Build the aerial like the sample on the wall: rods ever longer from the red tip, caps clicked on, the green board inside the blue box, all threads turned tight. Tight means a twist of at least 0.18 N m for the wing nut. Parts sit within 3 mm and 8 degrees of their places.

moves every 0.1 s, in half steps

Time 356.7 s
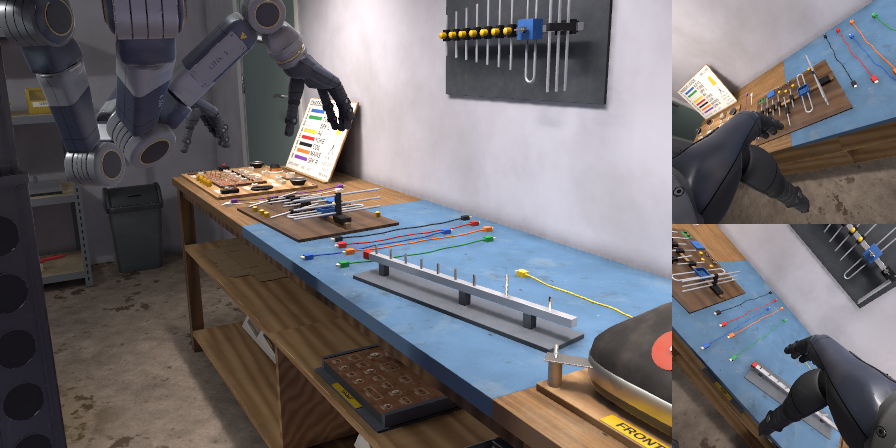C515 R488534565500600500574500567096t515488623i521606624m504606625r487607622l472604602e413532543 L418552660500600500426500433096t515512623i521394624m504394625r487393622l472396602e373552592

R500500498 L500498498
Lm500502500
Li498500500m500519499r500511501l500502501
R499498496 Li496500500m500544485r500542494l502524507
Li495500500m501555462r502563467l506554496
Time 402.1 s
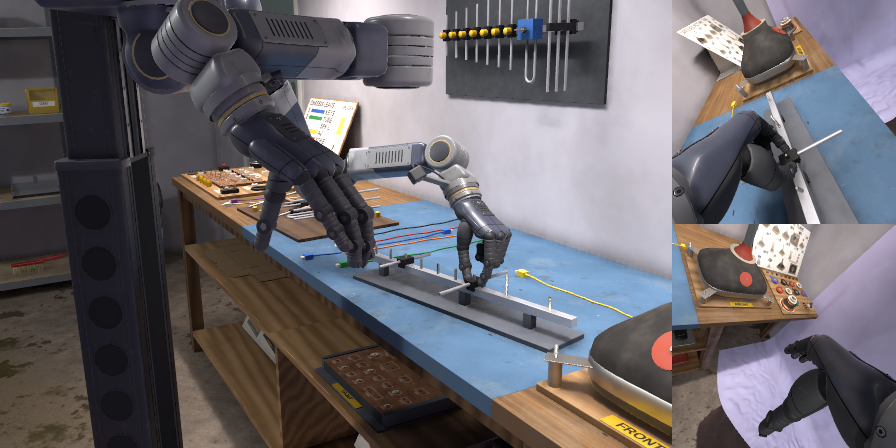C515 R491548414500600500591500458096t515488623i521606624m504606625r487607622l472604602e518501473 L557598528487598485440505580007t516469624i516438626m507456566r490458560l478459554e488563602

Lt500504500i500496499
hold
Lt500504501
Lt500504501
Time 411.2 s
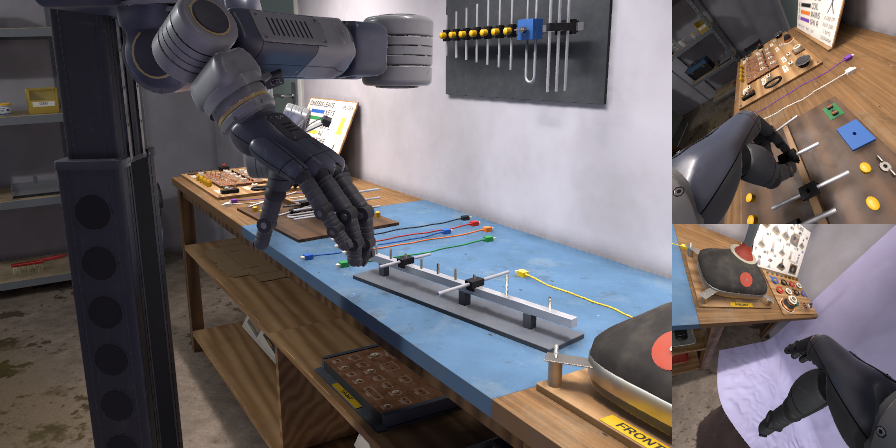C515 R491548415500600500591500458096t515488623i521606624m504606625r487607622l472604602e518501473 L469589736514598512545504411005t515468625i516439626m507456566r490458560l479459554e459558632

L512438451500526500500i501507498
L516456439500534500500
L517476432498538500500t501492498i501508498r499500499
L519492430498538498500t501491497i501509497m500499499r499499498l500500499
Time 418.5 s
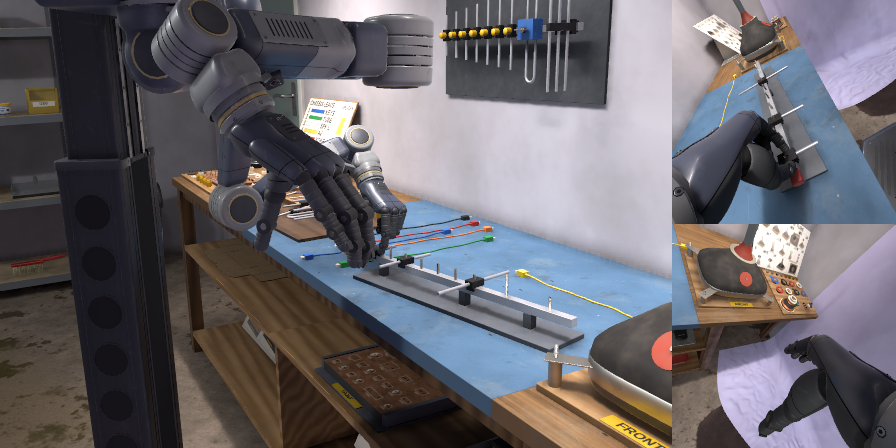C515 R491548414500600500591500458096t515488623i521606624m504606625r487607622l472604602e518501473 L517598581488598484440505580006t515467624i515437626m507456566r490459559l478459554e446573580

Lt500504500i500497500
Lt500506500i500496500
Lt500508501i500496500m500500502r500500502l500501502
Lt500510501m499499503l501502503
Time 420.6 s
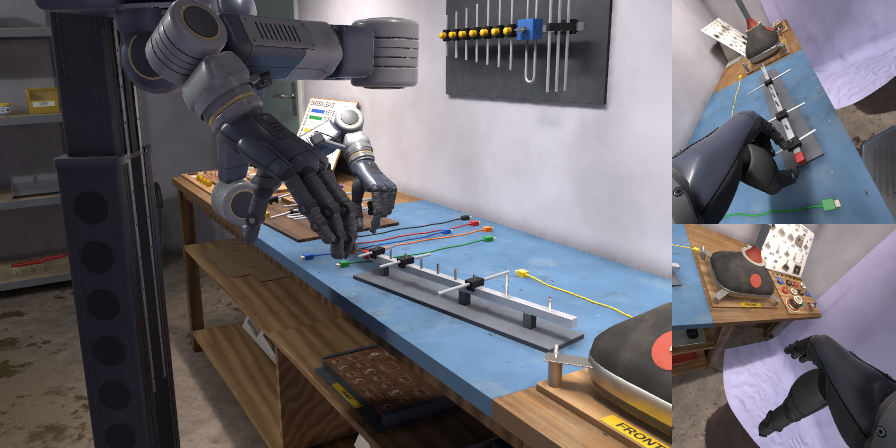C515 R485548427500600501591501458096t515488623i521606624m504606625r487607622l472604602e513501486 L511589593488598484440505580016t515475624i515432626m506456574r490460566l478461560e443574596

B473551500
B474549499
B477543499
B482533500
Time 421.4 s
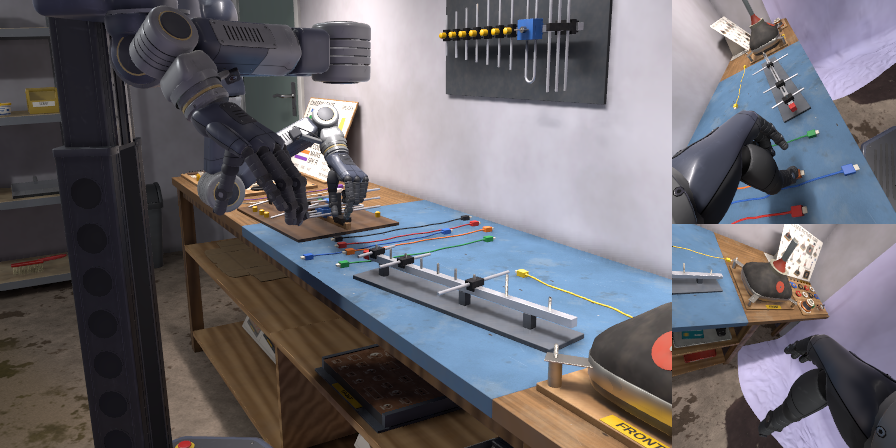C515 R473548455500600500591500458096t515488623i521606624m504606625r487607622l472604602e501501514 L500589622488598484440506580016t515475624i515432626m506456574r490460566l478461560e432574624

hold
hold
hold
hold
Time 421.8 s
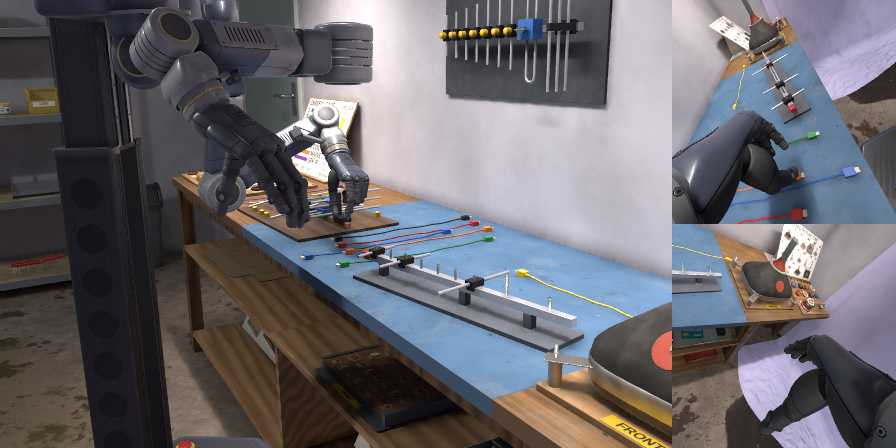C515 R473548455500600500591500458096t515488623i521606624m504606625r487607622l472604602e501501514 L500589621488598484440506580016t515475624i515432626m506456574r490460566l478461560e432574624

hold
hold
hold
hold
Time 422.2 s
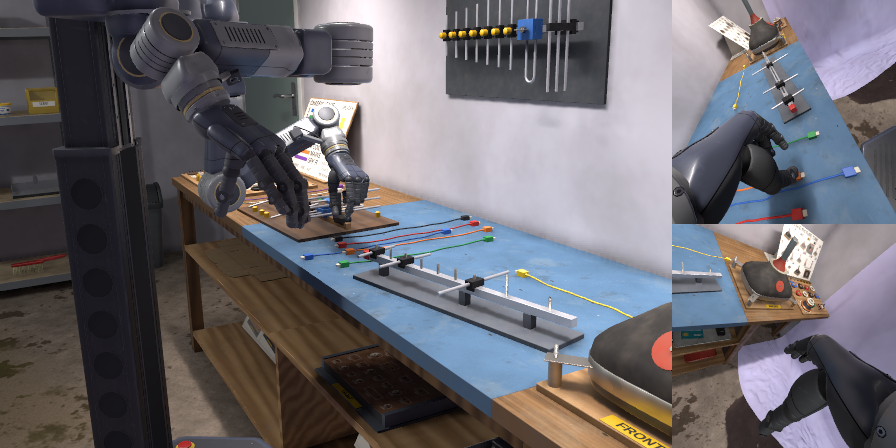C515 R473548455500600500591500458096t515488623i521606624m504606625r487607622l472604602e501501514 L500589621488598484440505580016t515475624i515432626m506456574r490460566l478461560e432574624

hold
hold
hold
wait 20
L491494508e485496535
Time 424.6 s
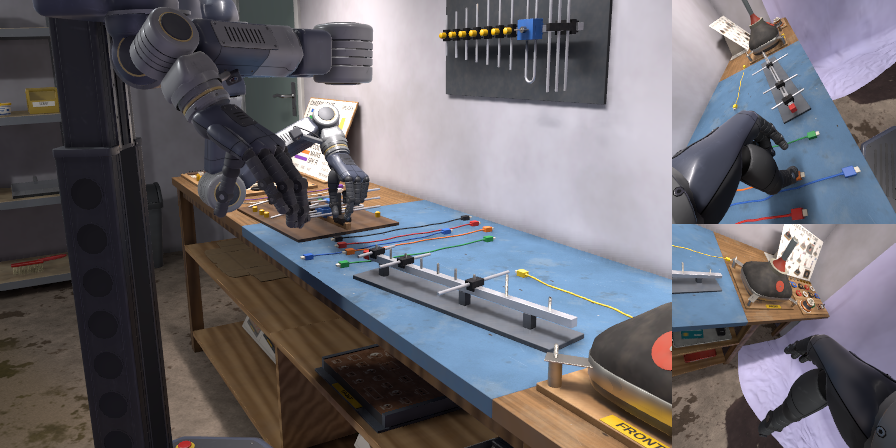C515 R473548455500600500591500458096t515488623i521606624m504606625r487607622l472604602e501501514 L500589621488598484440505580016t515475624i515432626m506456574r490460566l478461560e432574624

L492482515e477494573
L490470524500500500500e471490598
L477472544502502502500e459480620
L461482575502502502500e488492553
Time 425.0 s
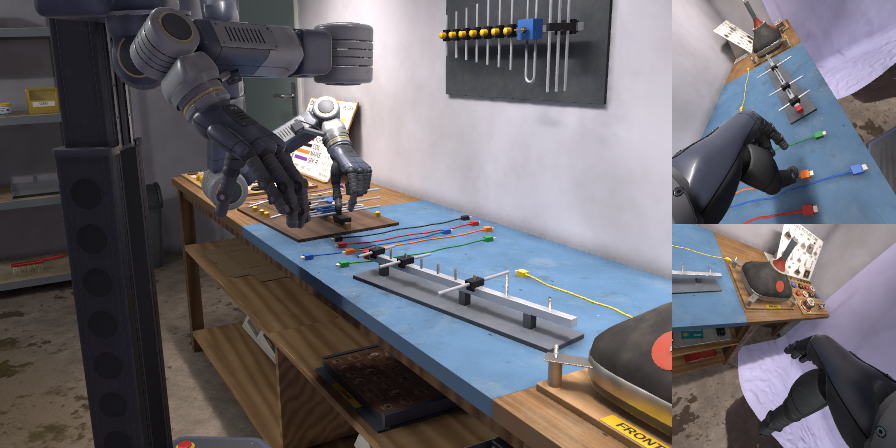C515 R473548455500600500591501458096t515488623i521606624m504606625r487607622l472604602e501501514 L501584625491599486441506581016t515475624i515432626m506456574r490460566l478461560e431573636

L455492598500504502500e518500499
L467496598502506498500
L474498603504506497500
L473500608504504497500
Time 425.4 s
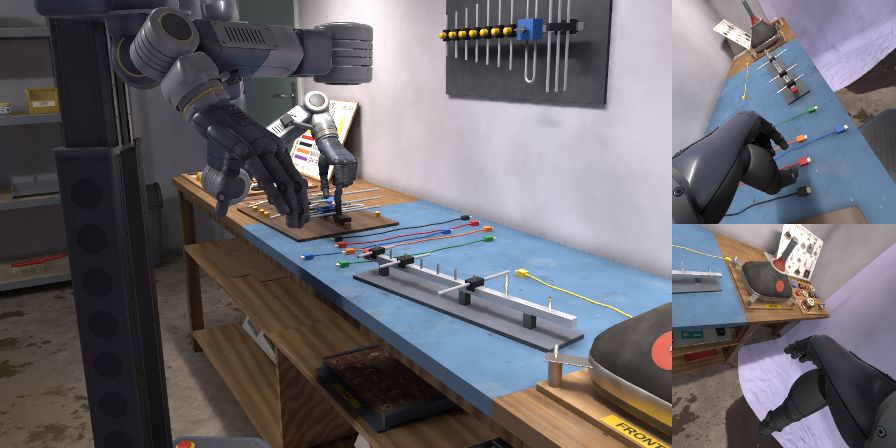C515 R473548455500600500591501458096t515488623i521606624m504606625r487607622l472604602e501501514 L494582647491599488444505582016t515475624i515432626m506456574r490460566l479461560e431572644

L472500604503504495500e413432638
L472500604503504495500e419432624
L468502602503500493500e440438579
L473500597502500489500e452440556
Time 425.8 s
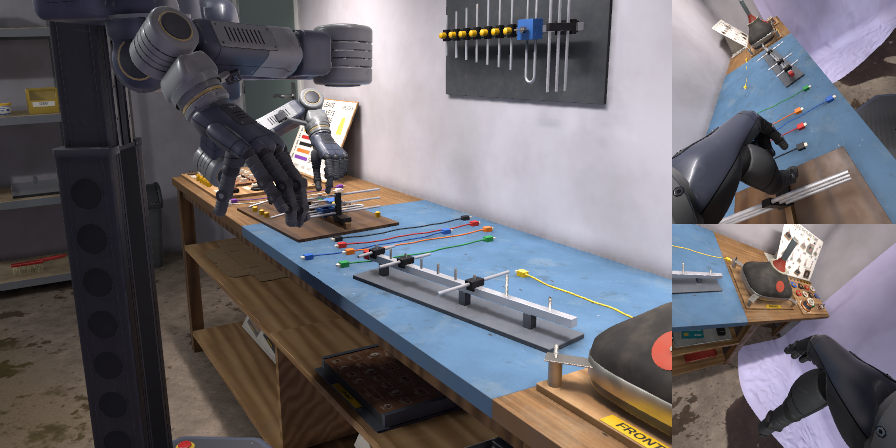C515 R473548455500600500591500458096t515488623i521606624m504606625r487607622l472604602e501502514 L489582670492599489447505585016t515475624i515432626m506456574r490460566l479461560e423563664

L471502598505500491500e439424573
L469502598507500491500e511484518
L467502598507500491500e509488521
L471500598505504493500e505470542
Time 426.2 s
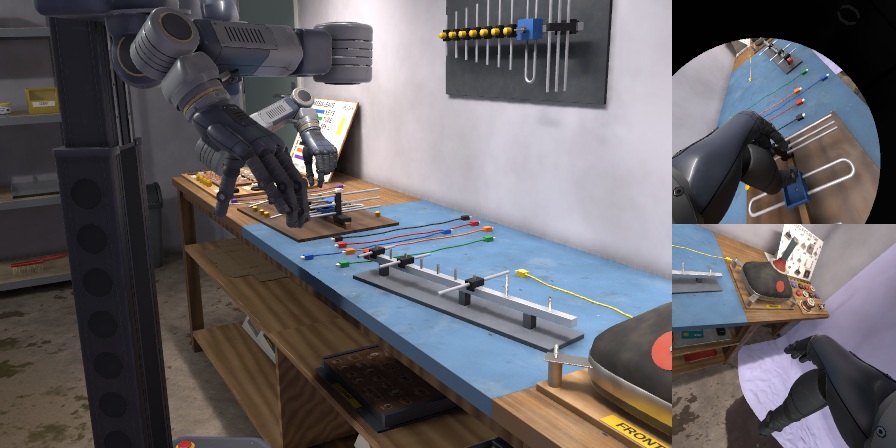C515 R473548455500600500591500458096t515488623i521606624m504606625r487607622l472604602e501501514 L483583692497600492449506586016t515475624i515432626m506456574r490460566l479461560e423557671

L474496601505504495500e506456552
L475500599503504495500e514456548
L475504597503504495500e444368594
L476512593506504497500e453372585
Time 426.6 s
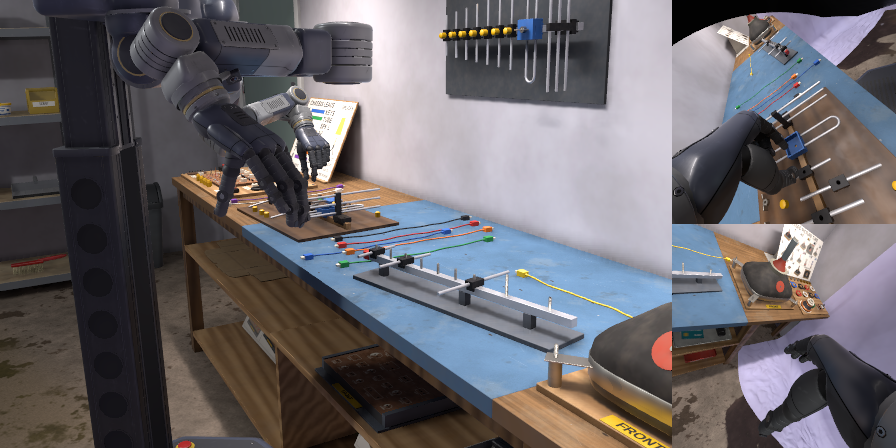C515 R473548455500600500591500458096t515488623i521606624m504606625r487607622l472604602e501501514 L480582713501600494453506588016t515475624i515432626m506456574r490460566l479461560e423544684

L464534593506500497500e491410558
L476552565e530472524
L493562532e537498506
L496562513
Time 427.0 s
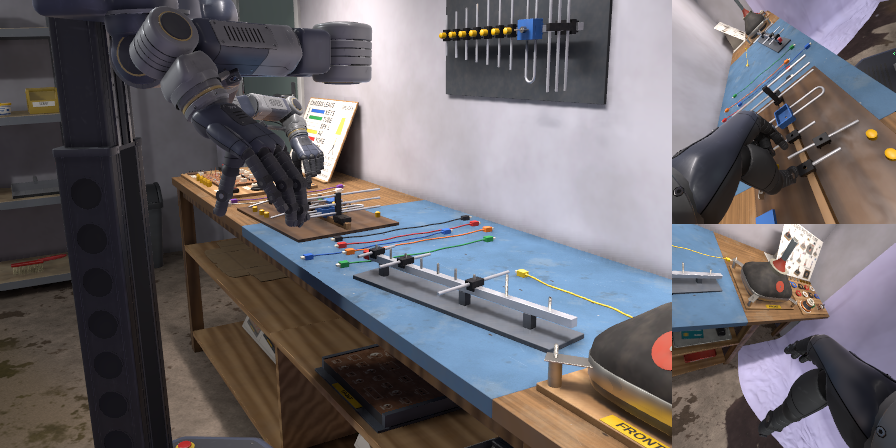C515 R473548455500600500591500458096t515488623i521606624m504606625r487607622l472604602e501501514 L475593728502600496453505588016t515475624i515432626m506456574r490460566l479461560e425532693

L498546502
L498522498
hold
hold
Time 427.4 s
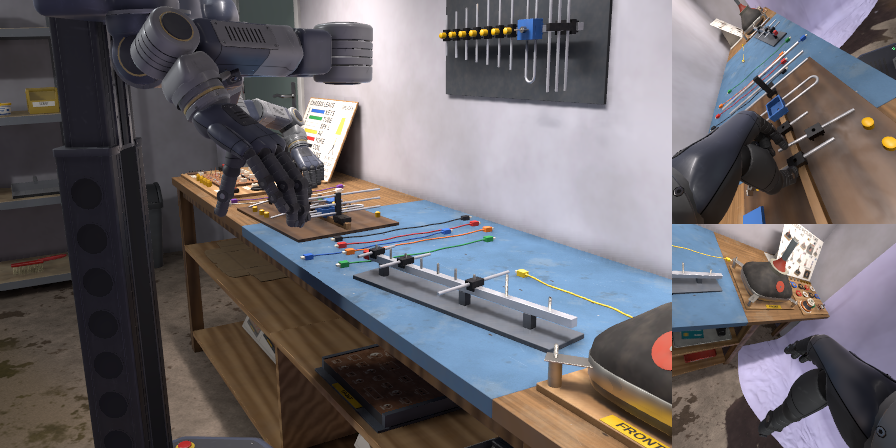C515 R473548455500600500591500458096t515488623i521606624m504606625r487607622l472604602e501501514 L474599729502600496453505588016t515475624i515432626m506456574r490460566l479461560e428534692

hold
hold
hold
L499496496
hold
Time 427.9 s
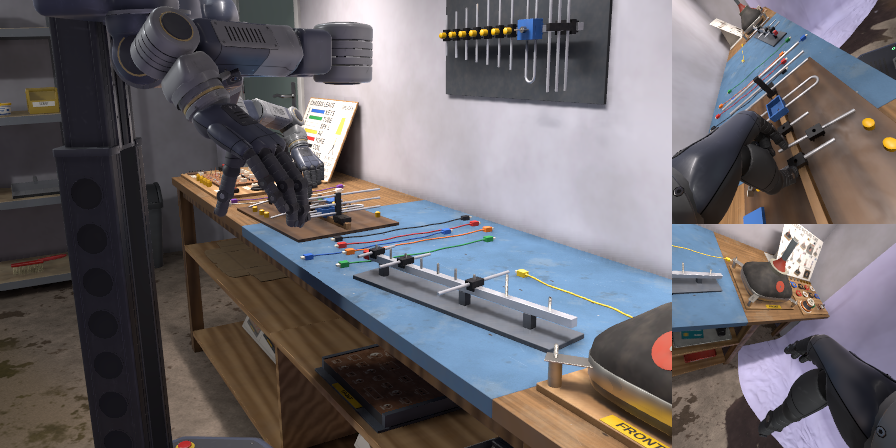C515 R473548455500600500591500458096t515488623i521606624m504606625r487607622l472604602e501501514 L475599728502600496453504588016t515475624i515432626m506456574r490460566l479461560e428534692

L500498498
hold
hold
L492506503
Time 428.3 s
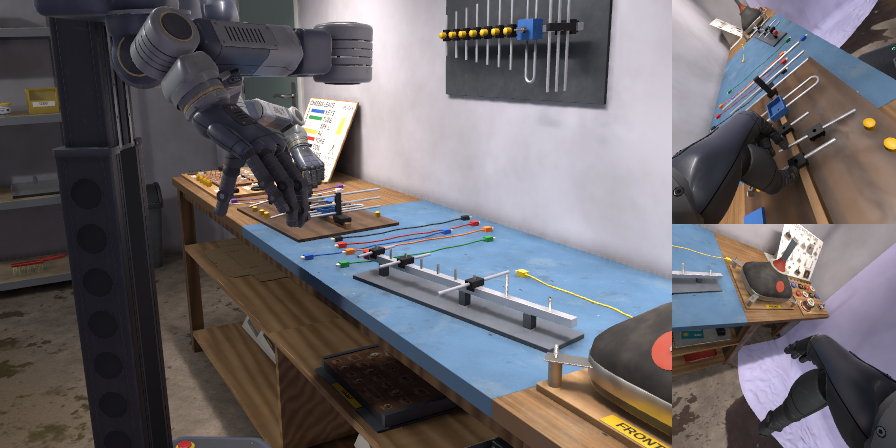C515 R473548455500600500591500458096t515488623i521606624m504606625r487607622l472604602e501501514 L475599728502600496453504588016t515475624i515432626m506456574r490460566l479461560e428534692

L489516506
L490522504
L496522501
L498514498
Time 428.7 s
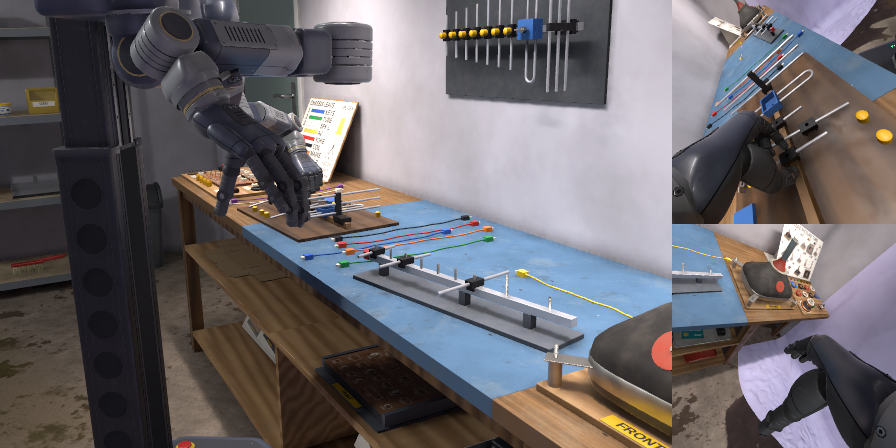C515 R473548455500600500591500458096t515488623i521606624m504606625r487607622l472604602e501501514 L473604729502600496453505588016t515475624i515432626m506456574r490460566l479461560e430534692

hold
hold
Lt500496500i500507499
hold
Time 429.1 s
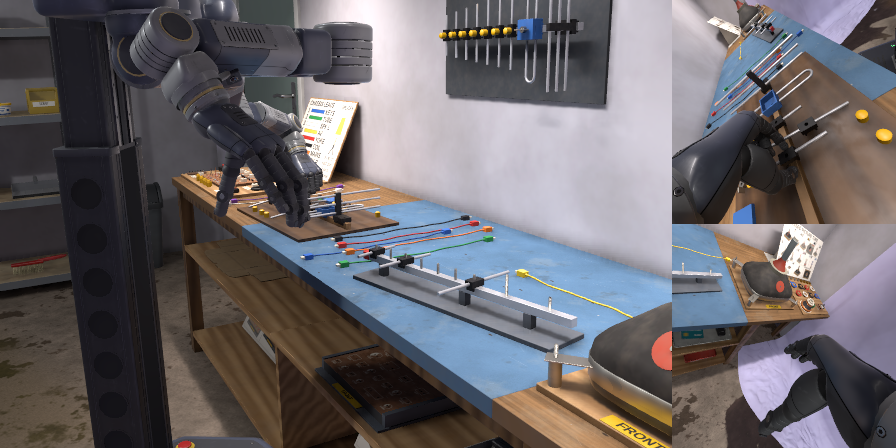C515 R473548455500600500591500458096t515488623i521606624m504606625r487607622l472604602e501501514 L473604729502600496453504588013t515474624i515435625m506456574r490460566l479461560e431534692

Li500506500
Lt500496500i500504500
Lt500496500i501504500
Lt500496500i501505500
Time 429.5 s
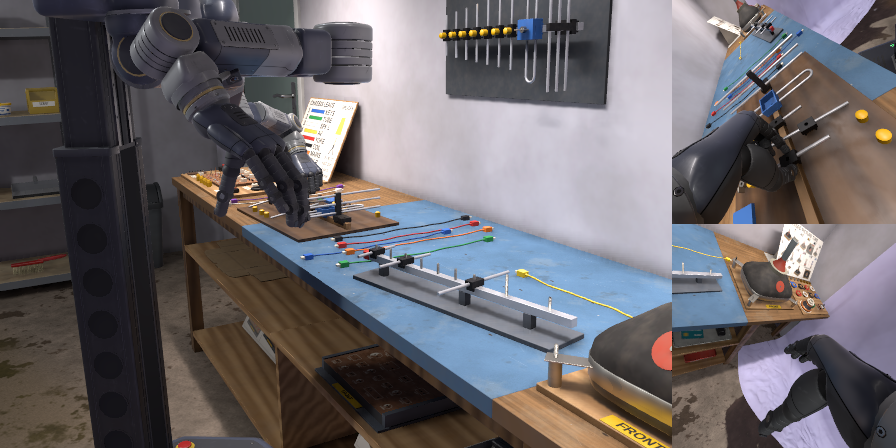C515 R473548455500600500591500458096t515488623i521606624m504606625r487607622l472604602e501501514 L473604729502600496453504588008t515472625i516440626m506456574r490460566l479461560e431534692

Lt500495500i500503500
Lt500496499i500503499m500500499l500500499
Lt501491497i501507497m500500497r500500498l501499498
Lt501488496i502511496r500500497l501500497
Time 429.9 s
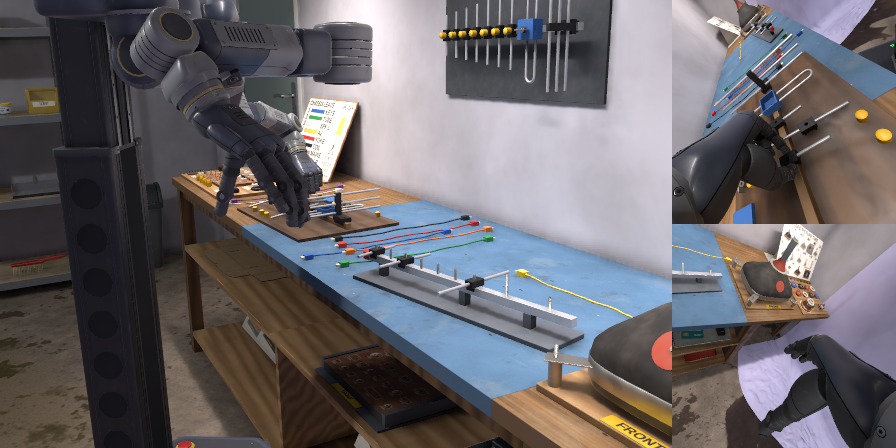C515 R473548455500600500591500458096t515488623i521606624m504606625r487607622l472604602e501501514 L473604729502600496453504588006t515470624i516442625m506456573r490460565l479461558e431534692

L500492498m500500497l501499497
L500478498t501488497m500500497r500500497
L498466500m500500497r500500497l500500498
L496462499m500500497l500500498
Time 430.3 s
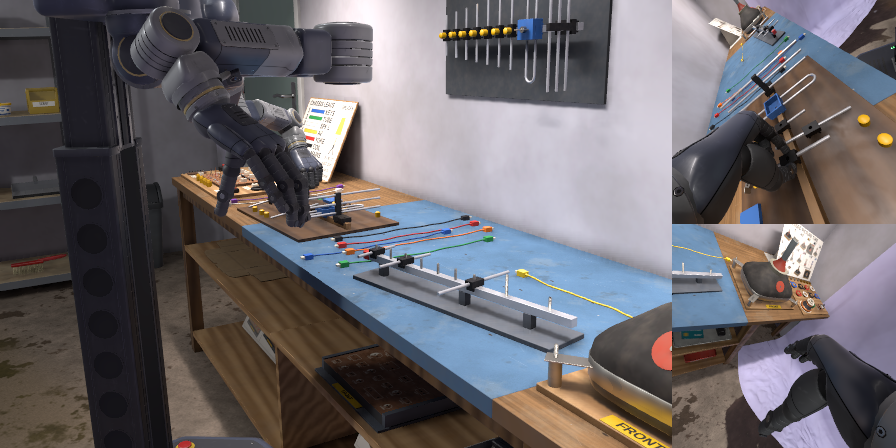C515 R473548455500600500591500458096t515488623i521606624m504606625r487607622l472604602e501501514 L473599729502600496453504588006t515470624i516441625m507456569r490460561l479460555e429534692

L498470498t501489497m500500497r500500497l500500498
hold
Lm500500497r500499497l500499498
hold
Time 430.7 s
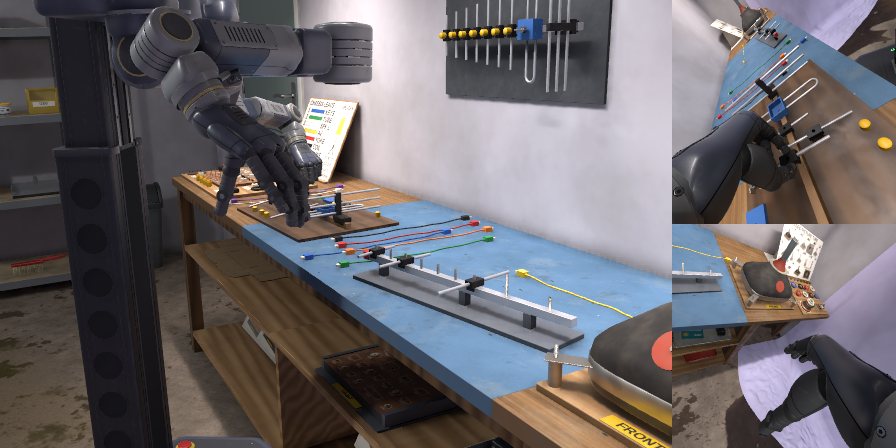C515 R473548455500600500591500458096t515488623i521606624m504606625r487607622l472604602e501501514 L473597729502600496453504588006t515470624i516441625m507456566r490459558l479460553e427533693

Lm500500497l500499498
L498482498m500499498r499499498
L499456494
L505438479e467494497
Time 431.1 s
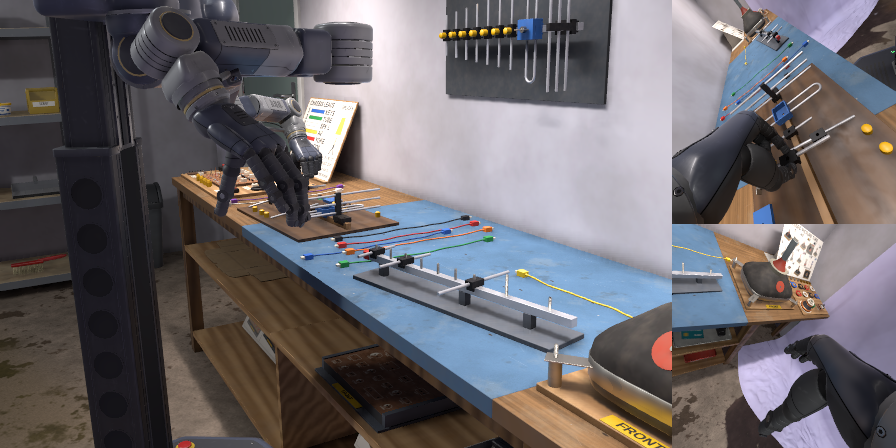C515 R473548455500600500591500458096t515488623i521606624m504606625r487607622l472604602e501501514 L474591729502600496453504588006t515470624i516441625m507455563r490458556l478459551e426532693

L513432457m500500499r500498499l500499499e456500489
L523444431500498498500e469540471
L530468410e495584446
L532486400498496500500e514594435
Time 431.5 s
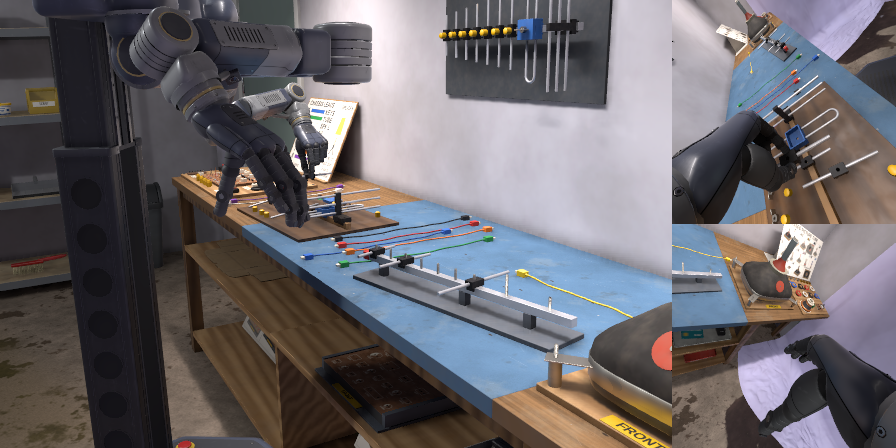C515 R473548455500600500591500458096t515488623i521606624m504606625r487607622l472604602e501501514 L479581713503600497452504588006t515470624i516441625m507455563r490457555l478458551e420541686

L534494397498496500500e516580437
L534498397500496500500e514564439
L534500397e513554443
L534498395498498498500e519550442
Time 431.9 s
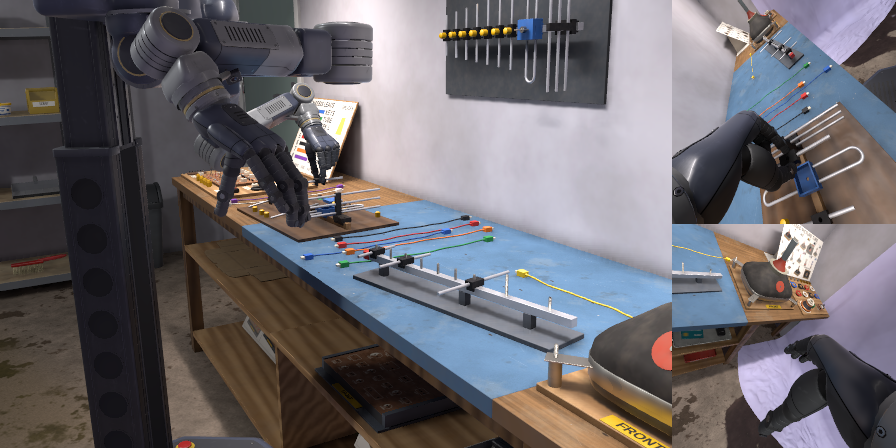C515 R473548455500600500591500458096t515488623i521606624m504606625r487607622l472604602e501501514 L487581691503600497450504586006t515470624i516441625m507455563r490457555l478458551e423556673

L536498395498498498500
L536498397500496500500
L534500397
L534500397498498498500
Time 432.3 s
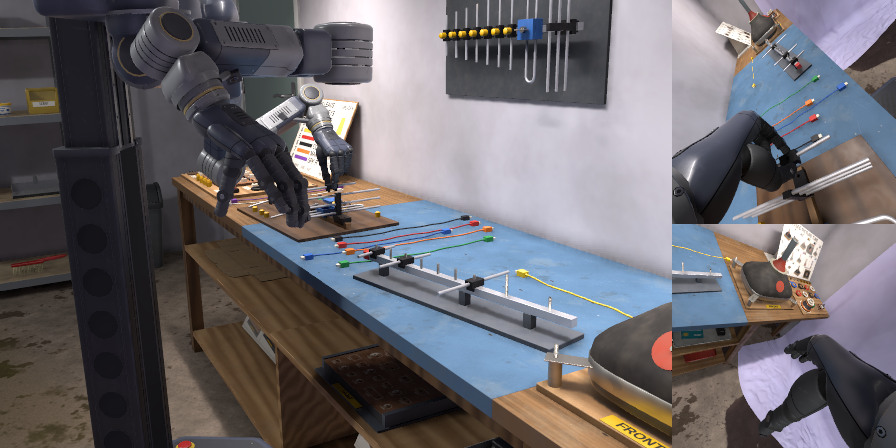C515 R473548455500600500591500458096t515488623i521606624m504606625r487607622l472604602e501501514 L495581668503600497448504585006t515470624i516441625m507455563r490457555l478458551e427565660

L536500397498498498500
L534498397500496500500
L534498395e514516459
L534498395498498498500e513512466
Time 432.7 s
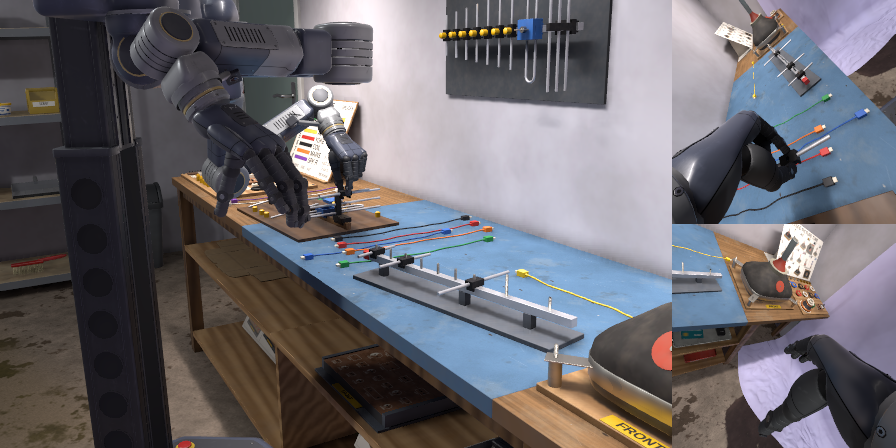C515 R473548455500600500591500458096t515488623i521606624m504606625r487607622l472604602e501501514 L504581645503600497446504584006t515470624i516441625m507455563r490457555l478458551e430570650

L534498397498496498500e513510469
L534500399
L536500399500498498500
L536498397500496498500
